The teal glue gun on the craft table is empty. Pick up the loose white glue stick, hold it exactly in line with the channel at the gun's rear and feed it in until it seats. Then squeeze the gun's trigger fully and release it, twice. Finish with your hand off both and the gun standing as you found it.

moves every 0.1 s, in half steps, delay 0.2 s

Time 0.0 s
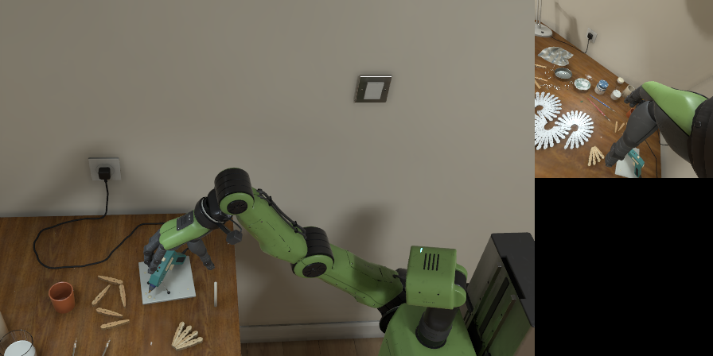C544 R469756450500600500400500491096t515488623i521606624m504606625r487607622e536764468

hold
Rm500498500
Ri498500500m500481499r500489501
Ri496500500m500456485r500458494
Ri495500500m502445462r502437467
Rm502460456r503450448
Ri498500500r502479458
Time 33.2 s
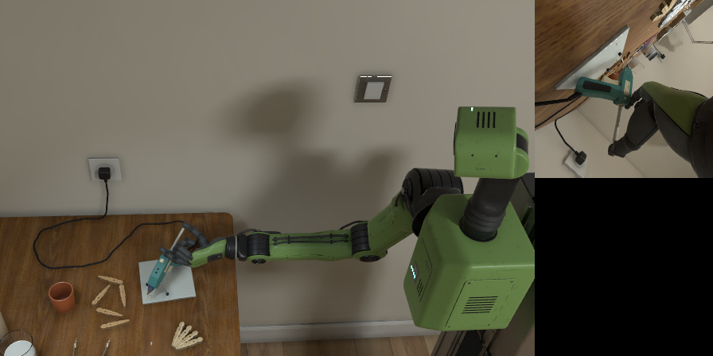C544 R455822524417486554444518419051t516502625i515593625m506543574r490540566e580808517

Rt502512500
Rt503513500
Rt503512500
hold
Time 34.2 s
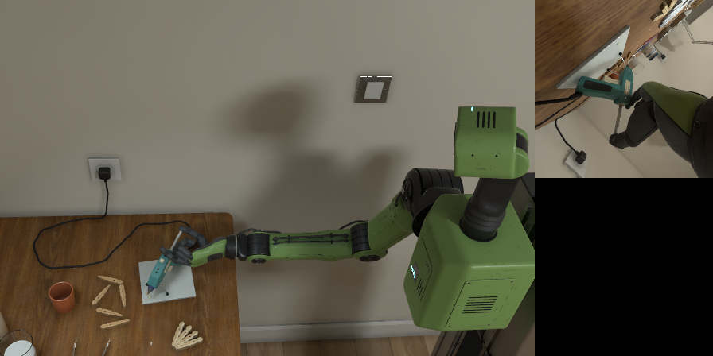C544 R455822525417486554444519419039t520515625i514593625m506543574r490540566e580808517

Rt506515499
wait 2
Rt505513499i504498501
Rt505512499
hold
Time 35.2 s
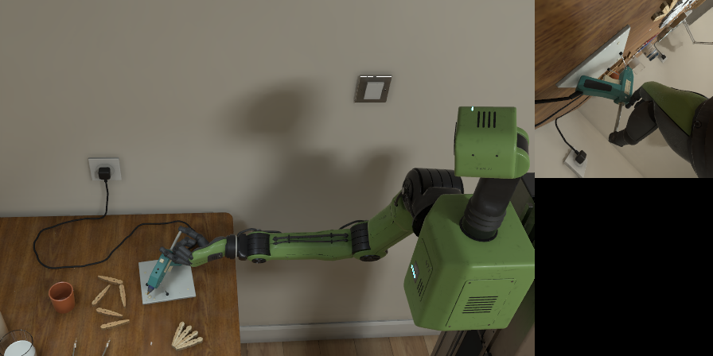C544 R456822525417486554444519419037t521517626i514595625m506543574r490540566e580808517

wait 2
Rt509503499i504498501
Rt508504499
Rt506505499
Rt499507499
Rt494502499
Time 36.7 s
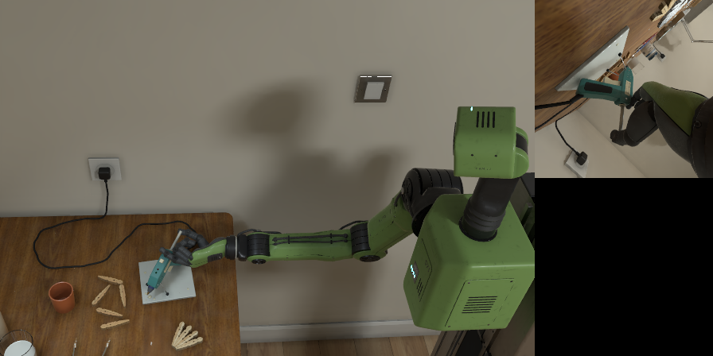C544 R455822524417487554444517419032t520522624i512595625m506543574r490540566e580808517

Rt492494500i500500501
Rt492484500i500501500
Rt493477499
Rt496480499
Rt505496500
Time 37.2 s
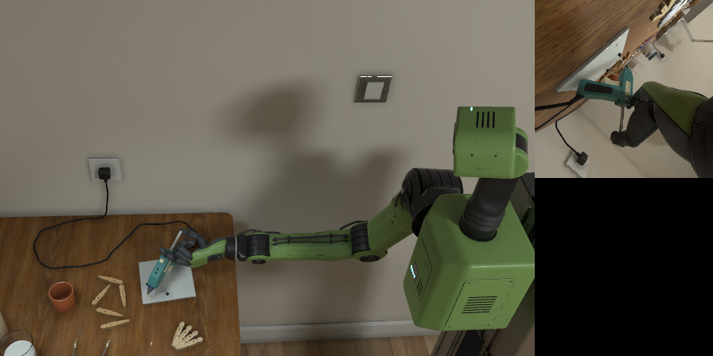C544 R456823525417487554444517419042t515511624i511594625m506544574r490540566e580808517

Rt507509501
Rt505513501i500501500
Rt503509500
Rt501505500
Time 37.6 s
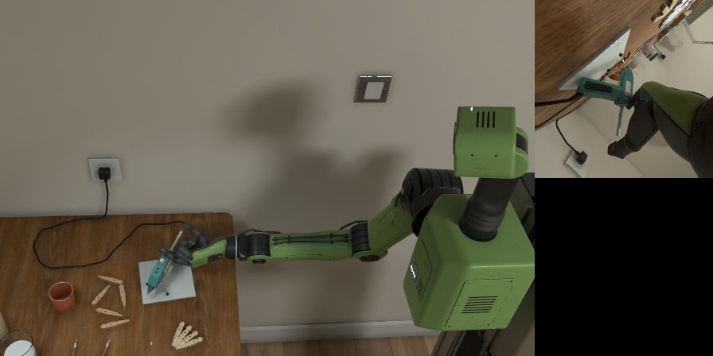C544 R456822525417486554444519419048t519506624i511594625m506544574r490540566e580808517

hold
hold
R501500498
R499490495
R501488494510500499500
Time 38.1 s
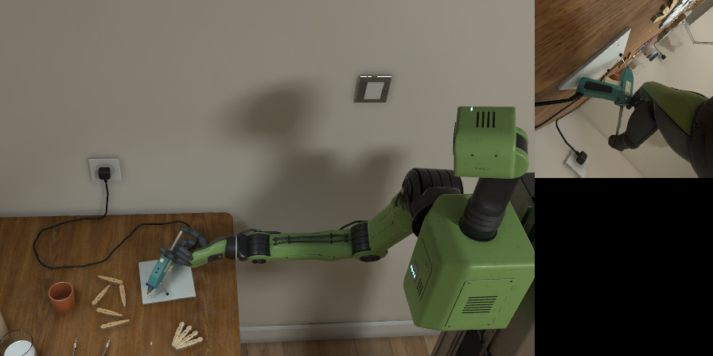C544 R456822525417486554444519419041t520512624i511594625m506544574r490540566e581808517

R504492493514500499500t500501500
R508504498512500500500
R506514501t499499500
R503518506t499498500
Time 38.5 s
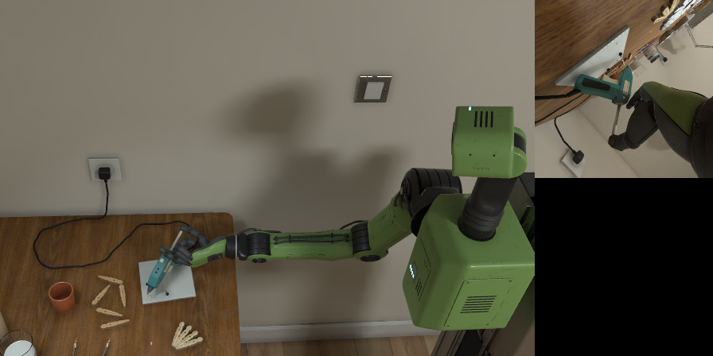C544 R456821523417484553444525421041t520513624i511595625m506543574r490540566e582809517

R501516505
R502516504
hold
hold
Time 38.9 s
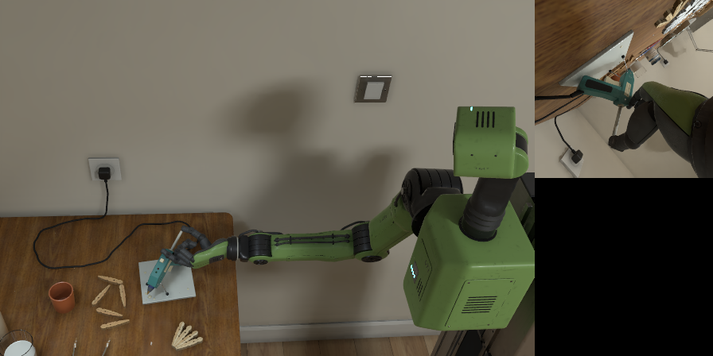C544 R457822524417482553444524421043t520511624i511595625m506543574r490540566e581809517

hold
Rt499512500
Rt498517501
Rt497518500
Rt498522497
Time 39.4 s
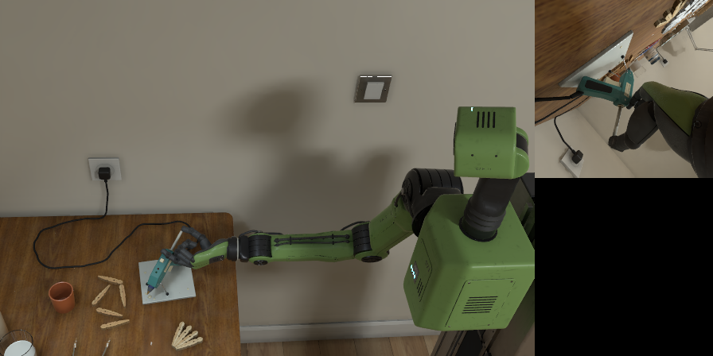C544 R457822524417483553444524420040t519514625i511595625m506544574r490540566e581809517

R501514503t499522497
Rt502522497
Rt505518498i501496501
Rt504513498
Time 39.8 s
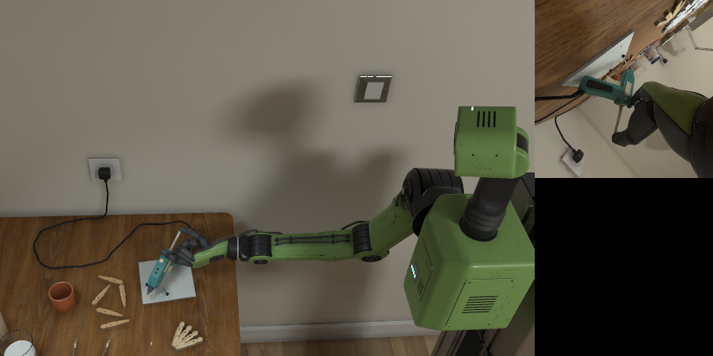C544 R456822524417483553444523420033t516523626i511599624m506543574r490540566e581808517

Rt503510498
Rt502510498i501498500
Rt502511498i501500500
Rt502512498i501501500
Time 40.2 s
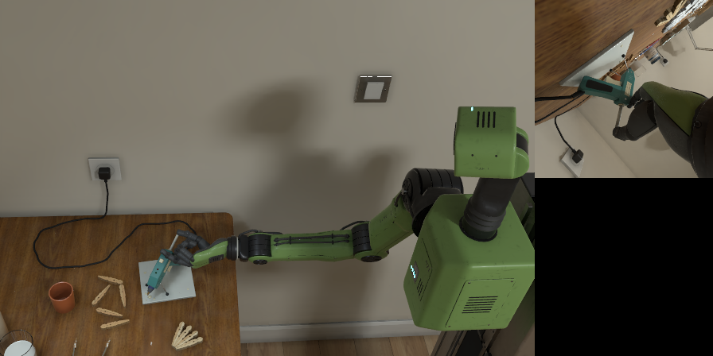C544 R456822524417482553444523420026t519529626i511597624m506543574r490540566e581808517

Rt501512497i501502500
Rt501512497i502502500
Rt500512497i501502500
Rt500512497i502503500
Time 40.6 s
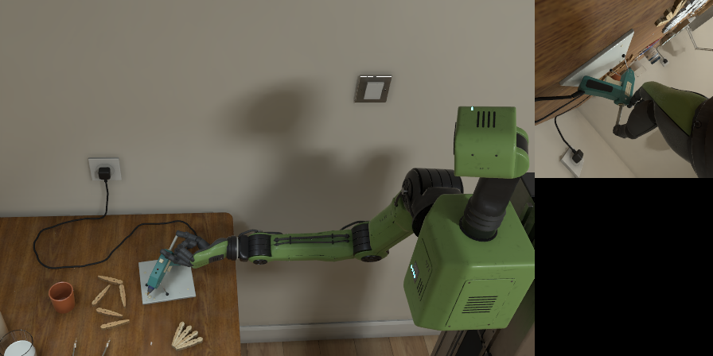C544 R456822524417482553444523420023t519534625i511599624m506543574r490540566e581808517

Rt500511497
Rt500511497i502502500
Rt499510497
Ri502502499
Rt499510497
Rt499510497i502503499
Rt503521493i501494501
Ri501493502
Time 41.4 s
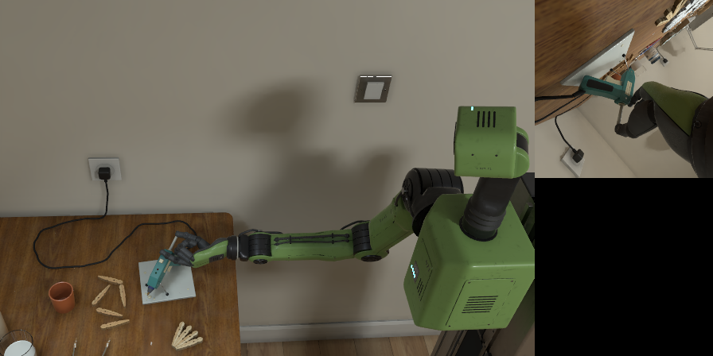C544 R456822524417483553444523420021t517536625i511601623m506544574r490540566e581808517

Rt503521493
hold
Rt503517494
Rt502515495i501495501
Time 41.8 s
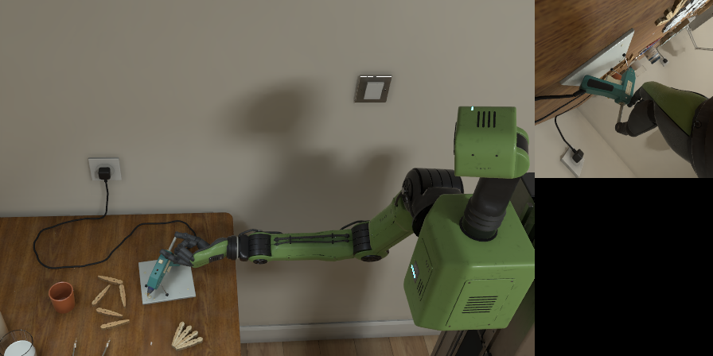C544 R456822524417482553444523420018t518539625i511600623m506544574r490540566e581808517

Rt502513496
Rt502510496
Rt502508497
Rt502506498
Rt502507497
hold
Rt502509497
Rt506492499i501500500
Rt507491498i501500500
Rt507491498i500501500
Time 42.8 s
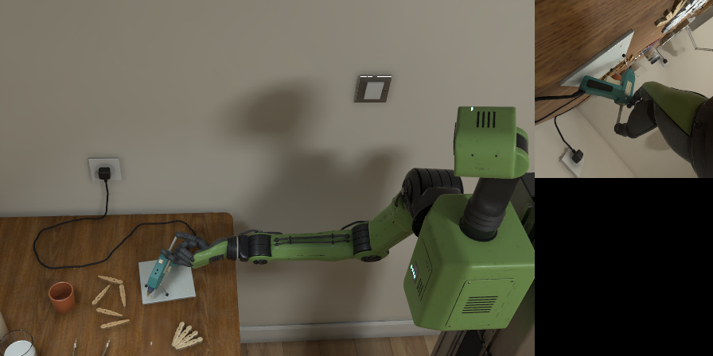C544 R456822524417482553444523420020t519536625i511597624m506544574r490540566e581808517

Rt503487499i500501500
Rt498493501
Rt496497502
hold
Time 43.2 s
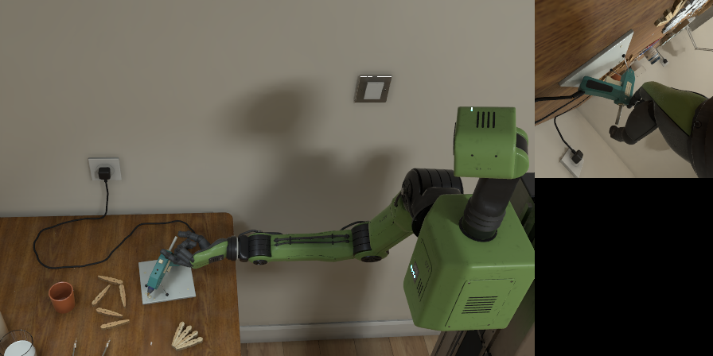C544 R456822524417482553444523420034t526521623i511597624m506544574r490540566e581809517

hold
Rt499501500
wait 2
R499498497502500497500t493482500i504491502
R496482491501500498500i505490502
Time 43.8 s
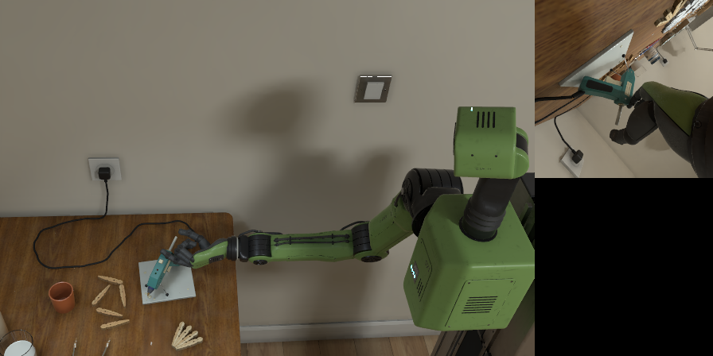C544 R456822524417483553444523420033t522522625i511597624m506543574r490540566e581809517

R504478486i505490501
R519482483502498497500i502497500
R536496479505498491500i500502500
R543508479505500487500i499503500
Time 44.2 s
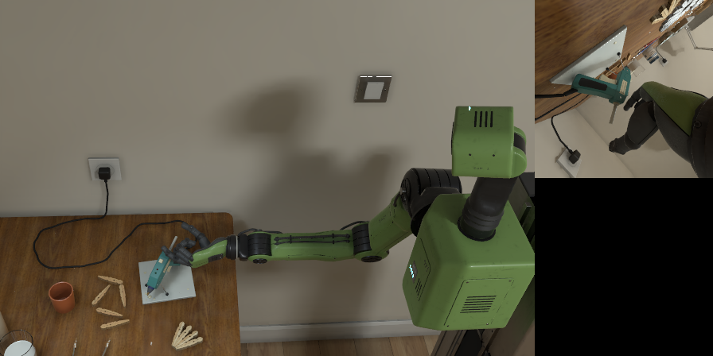C544 R457819521417484553445524420045t515505625i516586626m506544574r490540566e583809517

R536528479505502484500i499502500
R523540481505502484500
R508548482505504484500
R499552486505506484500
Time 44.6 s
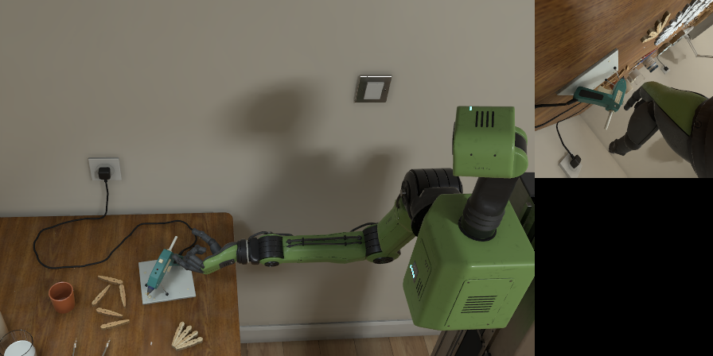C544 R464824517416491553447533422047t515504625i515589626m506543574r490540566e589810515

R488550488505506484500
R479546492505506484500
R467540497505506484500
R461532500505506484500
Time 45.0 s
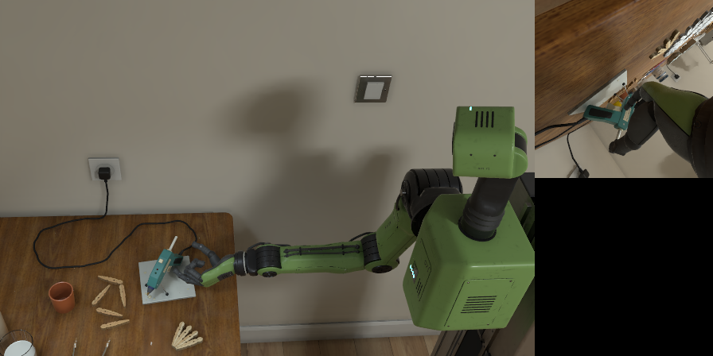C544 R462834515417498556449541425047t515504625i515589626m506543574r490540566e586812509

R462520501504506486500
R468510502504504489500
R477506503502502492500
R487504502500502496500
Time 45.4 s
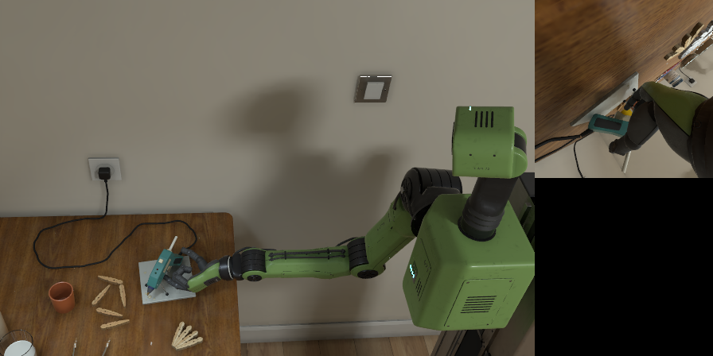C544 R455839516419504559450548428047t515504625i515589626m506544574r490540566e576811505

R495502501
hold
hold
Rt500502500i500497500
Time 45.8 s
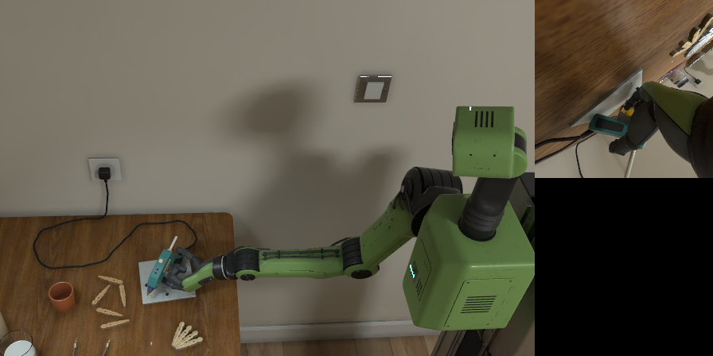C544 R453840516420506560450549429047t515504625i515589626m506544574r490540566e574811505

R499500502i500496500
Rt500503500i500496500
Ri500496500
Rt500502500i500496500
Rt500502500i500496500
Rt500502500i500495500
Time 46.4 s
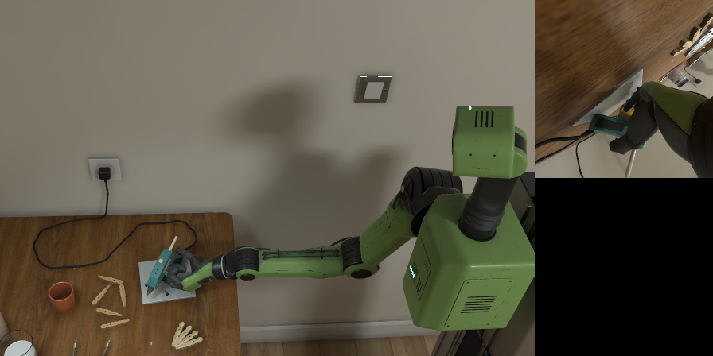C544 R453840517420506560450549429040t515507625i515582626m506544574r490540566e574811505

Rt500502500i500495500
R500498500t500503500i500495500
R502498501i500495500
R501498503t500503500i500499500
R501498505t500503500i500501500
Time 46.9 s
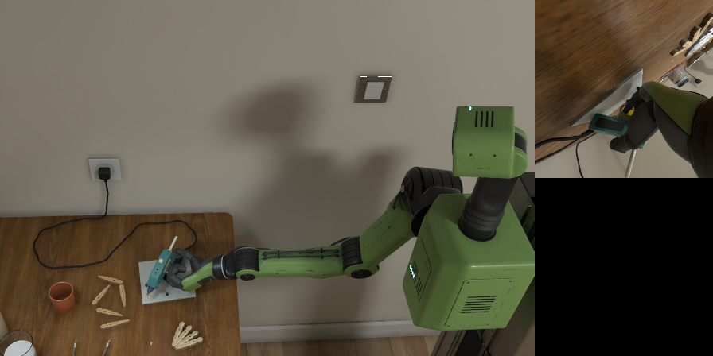C544 R453839517420506560450549429034t515511625i515576626m506544574r490540566e574811505

R501496505500500500500t500504500
Rt500505500
Rt500505500
Rt500501500
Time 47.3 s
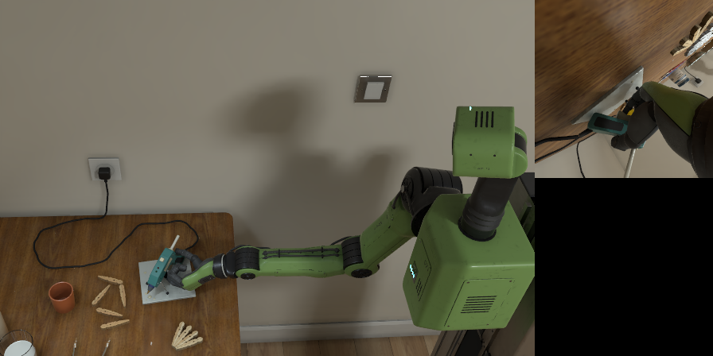C544 R453839517420506560450549429030t515516625i515578626m506544574r490540566e574810506

Rt501509499i501490499m500500499r500500499
Rt501518496i502480496m500500497r500500497
Rt502526494i503473493
Rt502525494i502477494m500500497r500500497
Rt503527493i503478493m500500497r500500497
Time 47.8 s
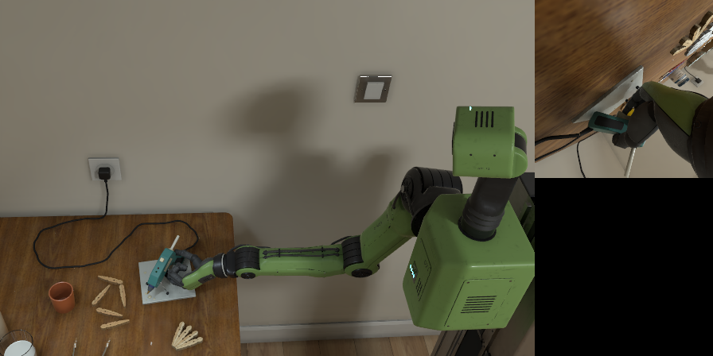C544 R453839517420506560450549429022t515520624i516570625m506544571r490540563e574810506

Ri502479494m500500497
Rm500500497r500500497
Rm500500497
Rm500500497r500501497
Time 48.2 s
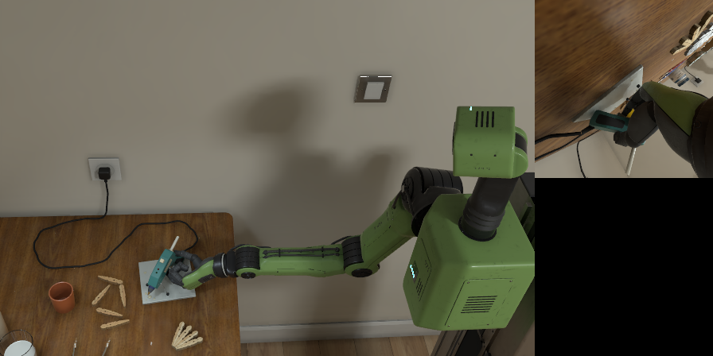C544 R453839518420506560450549429020t514521624i515569625m507544568r490540560e574810506

R500502500500500500500
Rm500501498r500501498
hold
Rt504520496i503484496r500501499
R499502497t501507499i501494499m500499500r500500501
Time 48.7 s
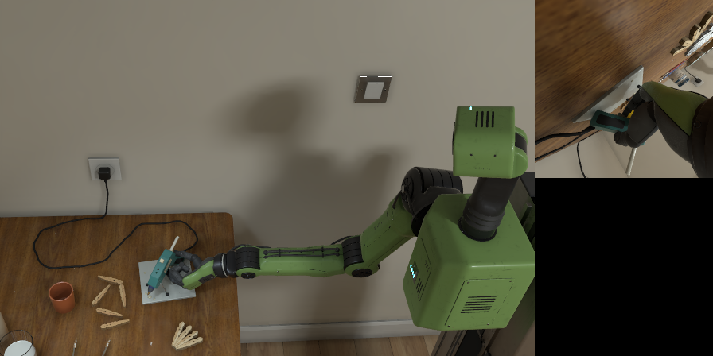C544 R453839518420505560450550429020t514521624i515569625m507545564r490542557e574810506

R499504495t500499500i500501500m500499501
R497504494t500498500i500502500
R498502496t500499499i500501499
R498500499500500500500t500500499i500500499
Rt501496500i500506500m500500504r500499504
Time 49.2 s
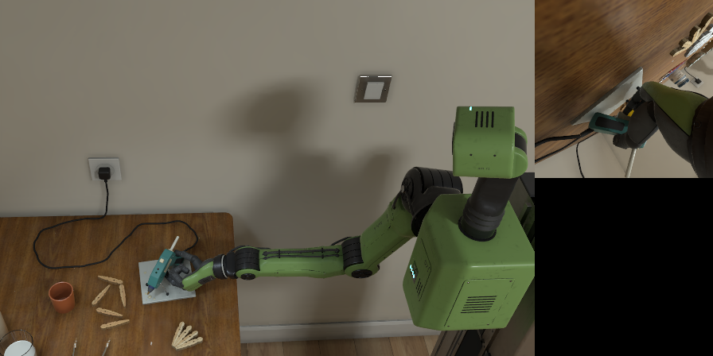C544 R453840517420506560450550429029t513515624i514575625m507544565r490542558e574811505

Rt502497500i501507500m500500506r500499505
Rt502497500m500500506r500499506
Rt501506500i500496500m500500506r500499505
Ri500495500
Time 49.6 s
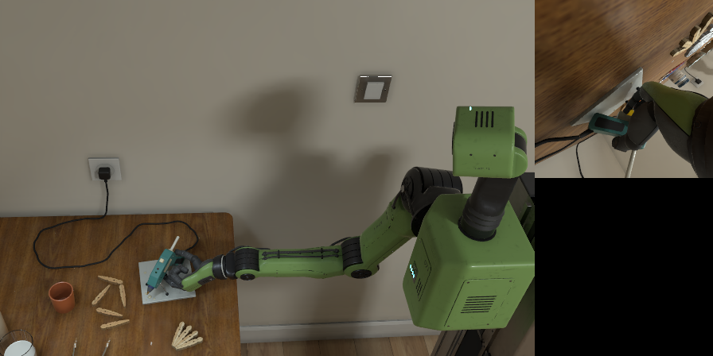C544 R453840517420506560450550429036t514511624i515581625m507543569r490541562e574811505

Ri500495500r500500502
R501498503t500499500i500495500
R502498504t501508499i501491499m500500499r500501499
R502498504t502518497i502482497m500500497r500500497
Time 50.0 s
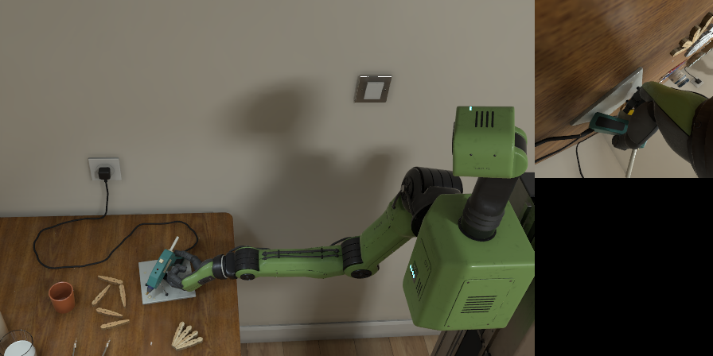C544 R453839517420506560450550429030t515515624i515578625m507543574r490540566e574810505

R502496504t502528494i503476494
Rm500500497r500500497
Rt503526494i503478494m500500497r500500497
Ri503478494m500500497r500500497
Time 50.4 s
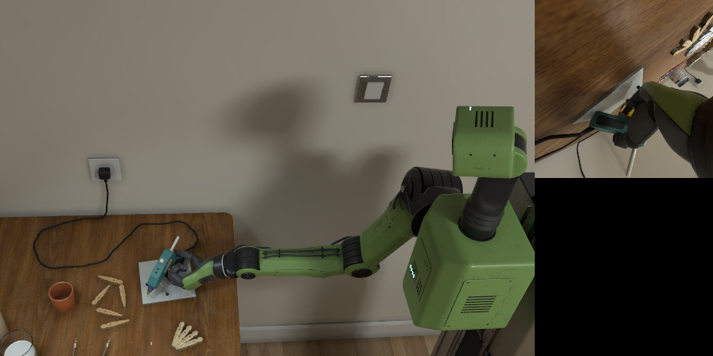C544 R453839517420506560450550429020t515522623i516570624m507543571r490540563e575810506

Rm500500497r500500497
Rm500500497r500501497
hold
Rt502518495i501483495m500500498
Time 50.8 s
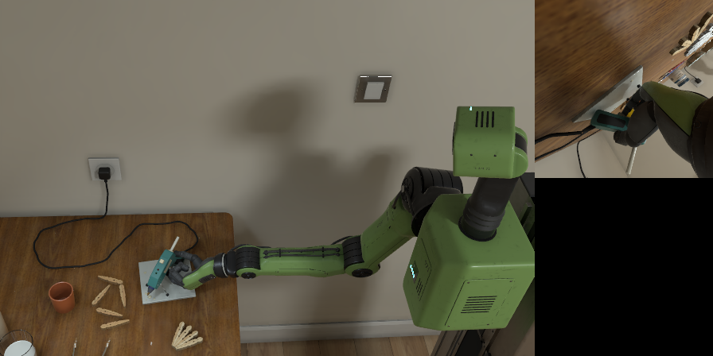C544 R454839517420506560450550429019t515522624i516570625m507543567r490540559e575810506

R498504499t500506499i500494499m500500501r500499501
R498506496t500499500i500501500
R496504495t501499500i501502500
R496502495t501500500i501501500
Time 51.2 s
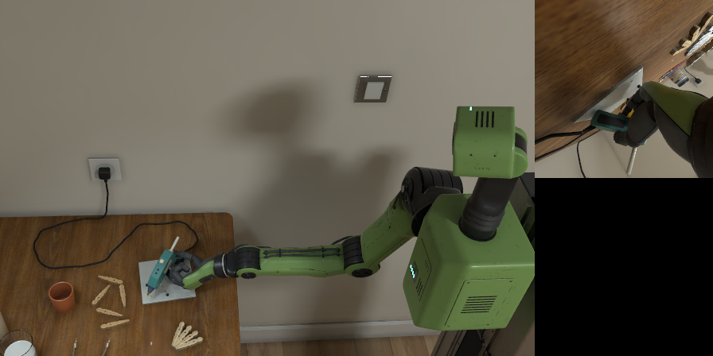C544 R453839517420506560450550429022t514520624i515571625m507543566r490541559e574810505

Rt501500500i501500500
Rt501492500i500509500m500500503r500500503
Rt501491500i500512500m500500505r500500505
Ri499510500m500500505r500500505
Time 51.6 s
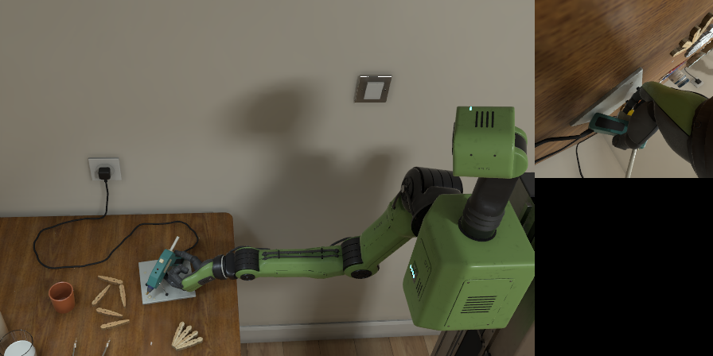C544 R453840516420506560450550429031t514514625i516576625m507543567r490540559e574811505

Rt500498500i499503500m500500504r500500504
Rt500501500i499499500
R506500497t500497500i500502500
R519498491500498500500t500497500
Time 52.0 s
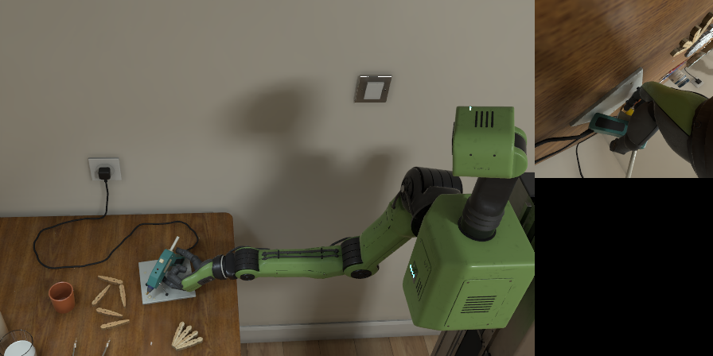C544 R453840517420506560450550429043t515507625i515587626m507543573r490540565e574810505

R540490484500496500500
R559478475499494502500
R567464470499494502500
R564450470499494502500
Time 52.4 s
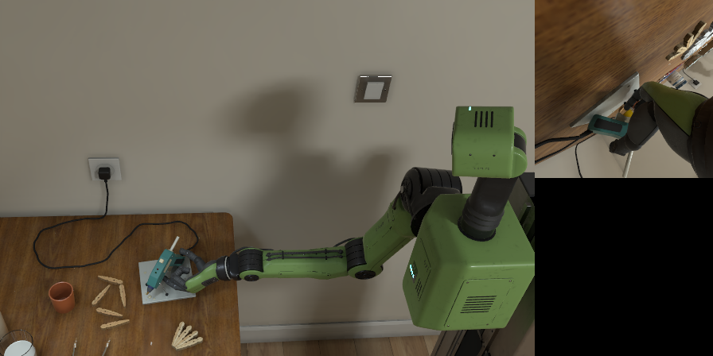C544 R458838514419506558452550428047t515505625i515589626m507543574r490540566e582812506

R549444476498496503500
R533452483
R518466490499498502500
R508480495
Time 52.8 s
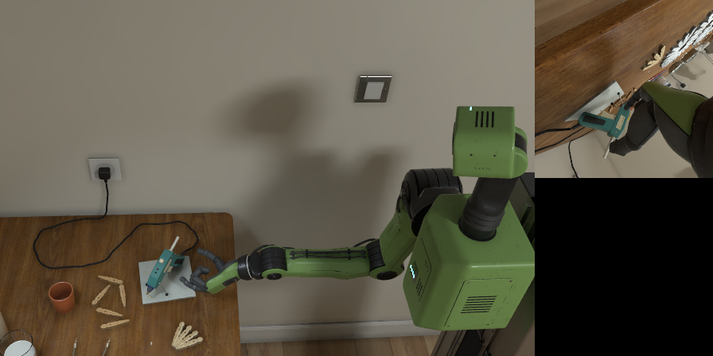C544 R471828507417505555454548425047t515504625i515589626m507543574r490540566e593813507

R503492499
R500496500
hold
hold
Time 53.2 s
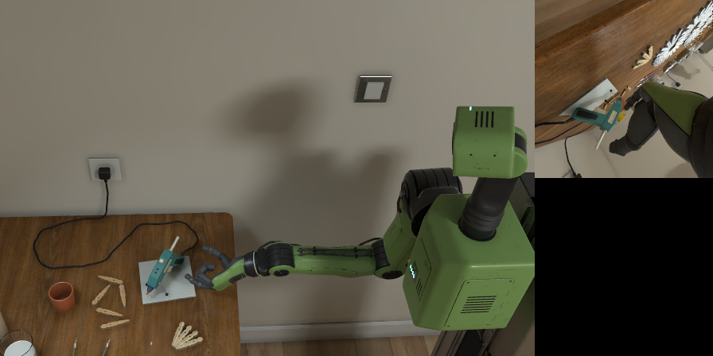C544 R472825507417505555454547425047t515504625i515589626m507543574r490540566e594813508

hold
hold
hold
hold
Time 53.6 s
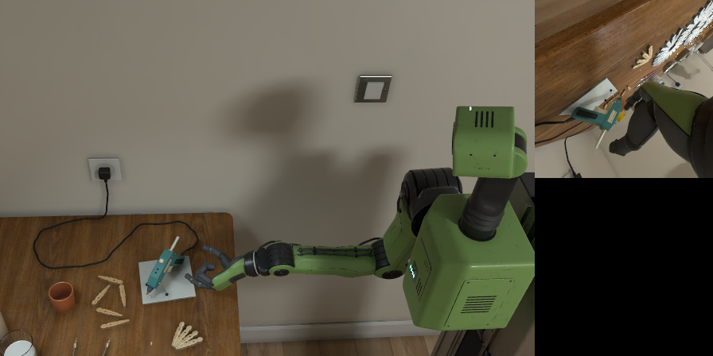C544 R472825507417505555454547425047t515504625i515589626m507543574r490540566e594813507

hold
hold
hold
hold
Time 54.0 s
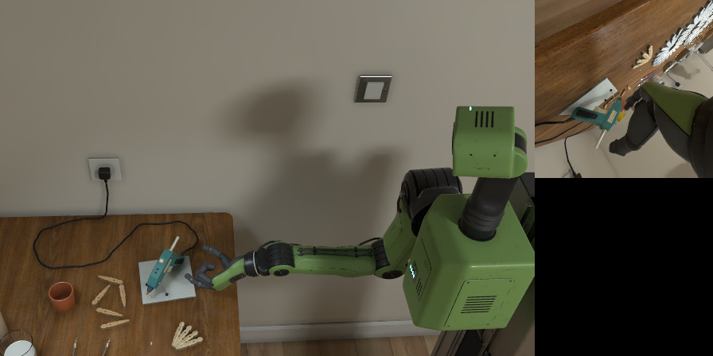C544 R472825507417505555454547425047t515504625i515589626m507543574r490540566e594813507

done
